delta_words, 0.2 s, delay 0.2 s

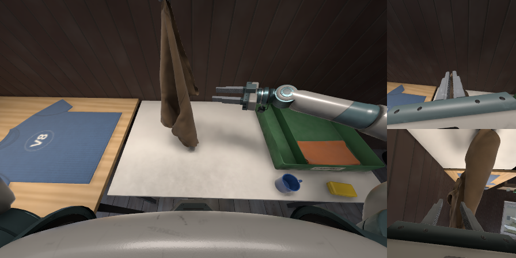R 106 387 467, -91 23 34, -35 0 -94, 55. L -70 63 444, -21 42 88, 97 1 22, 9. Base. Head 0 54. Camera 728, 0 82 58, 100 0 0

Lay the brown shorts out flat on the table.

R left 48 down 12 away 14 ccw 3 tipleft 1 L up 1 tipaway 0 close 3 B500500500
